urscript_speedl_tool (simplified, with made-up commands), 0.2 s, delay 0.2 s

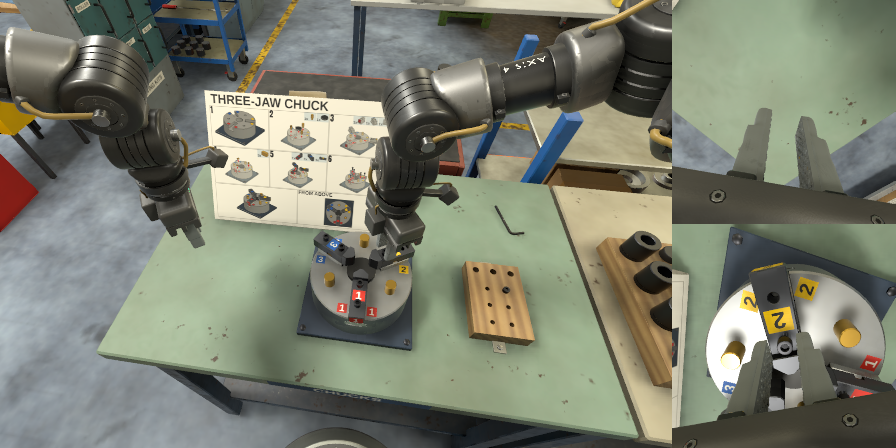R 94 508 346, 0 100 1, 38 1 -93, 22. L -252 475 352, 0 100 0, 45 0 -89, 22. Base. Camera 647, 0 78 62, 100 0 0

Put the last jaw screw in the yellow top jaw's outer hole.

right: speedl(in_tool([0.181, 0.089, 0.008, 0.00, 0.01, 0.44]), a=5)
right: rq_move(191)
left: speedl(in_tool([0.000, 0.000, 0.000, 0.00, 0.00, 0.00]), a=5)
left: rq_move(204)
set_base([0.000, 0.000, 0.00])
